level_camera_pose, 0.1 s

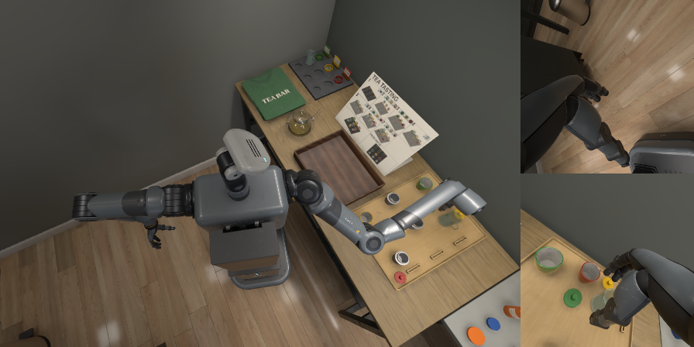R 757 1006 301, -2 100 -2, 92 2 39, 69, tips 17 4 124, 27 90 125, 6 89 125, -13 40 67. L -567 1318 240, 52 85 -8, 73 -40 55, 96, tips 17 13 122, 29 -106 123, 6 -107 125, -18 -107 121. Base. Camera 2000, -4 91 41, 100 4 0
R689752325498600498592502539069t500500500i500500500m500500500r500500500 L358829310552585492573460555096t500500500i500500500m500500500r500500500 B500500500

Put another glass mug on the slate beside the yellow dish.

R698752320499600498597501525069r500500499
